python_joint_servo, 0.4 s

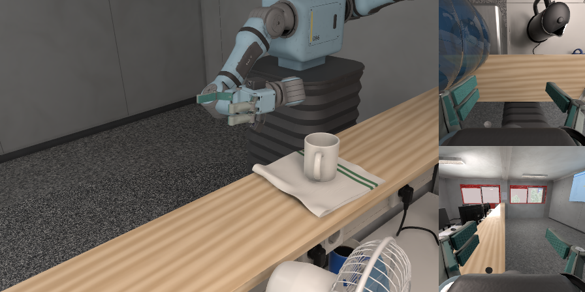R joints 4 52 115 -47 -113 68, 284 -613 200, -9 -99 8, -100 9 0, 120. L joints 102 -14 13 3 -114 15, 536 85 225, 0 0 -100, 0 -100 0, 120. Torso joints 489. Camera 960 -1103 511, -72 53 -44, 62 78 -6
right.servo_j([0.068, 0.910, 2.003, -0.820, -1.968, 1.186])
right.gripper.move(0.120)
left.servo_j([1.776, -0.240, 0.220, 0.053, -1.991, 0.258])
left.gripper.move(0.120)
torso.move(0.489)

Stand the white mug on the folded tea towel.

finish()
